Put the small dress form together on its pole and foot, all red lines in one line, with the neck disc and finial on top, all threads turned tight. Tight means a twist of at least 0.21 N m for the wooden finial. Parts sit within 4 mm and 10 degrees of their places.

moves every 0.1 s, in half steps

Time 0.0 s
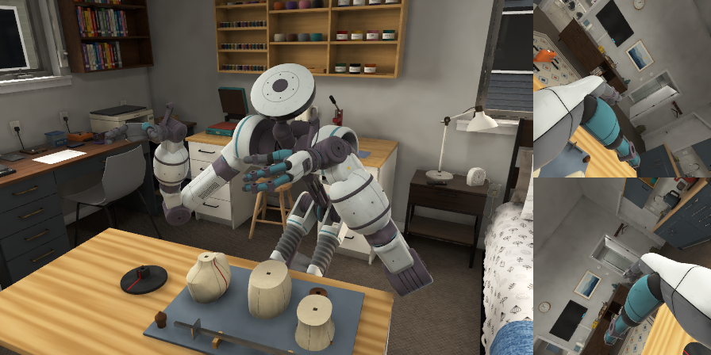C521 R387576551518495402402499482119t521486652i530630654m506630655e390687648 L487577474400507495494496600119t521513652i530370654m506370654e602669494

hold
R500496500e495494509 L500496500
R501488502e489476528 L501488502e487498502
R501476502e484460541 L501476502e478494504
R501468502e486448545 L501466502e478484504
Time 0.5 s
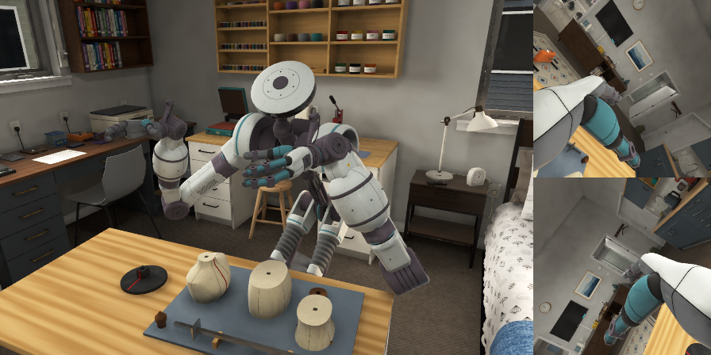C521 R387572551518494402402499482119t521486652i530630654m506630655e388682653 L487573475400507495495496600119t521513652i530370654m506370654e600668494

R501460502e489442541 L501460502e480474505
R501452502e488436535 L500452500e479466503
R501444502e484428530 L500444500e477458498
R500444500498500501500e484430526 L500444500500500500500e479458497
R500454500e492444520 L500454500e486464503
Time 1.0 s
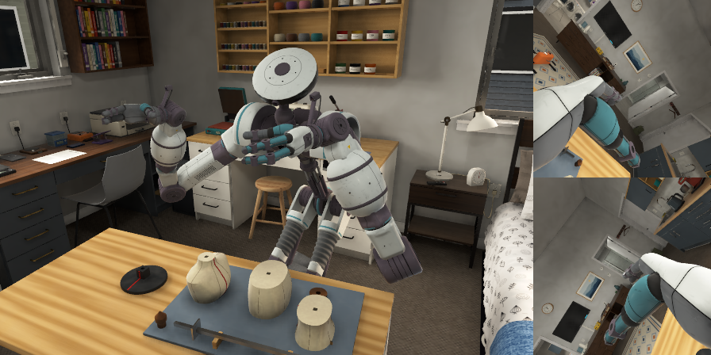C521 R387558551518494402402498482119t521486652i530630654m506630655e384664661 L487559475400507495495496600119t521513652i530370654m506370654e594658494

R500460500e496450515 L500460500e489468505
R500458500e497450512 L500458500e489466505
R500456500e495446513 L500456500e488464503
R501458502e498450514 L500458500e491464504
R501456502e498450514 L501458502498500501500e492464506
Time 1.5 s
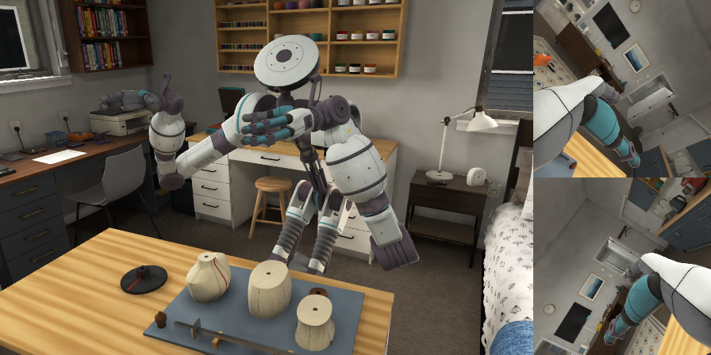C521 R388547552518494402402498482119t521486652i530630654m506630655e383650665 L487548475400507495495496600119t521513652i530370654m506370654e591649495

R501454502e497448512 L501456502e491464504
R500458500e500450513 L500458500e489464505
R500460500e503452514 L500458500e490462507
R501458502e503450514 L500458500e491462509
R501456502e503450514 L500458500e491462509
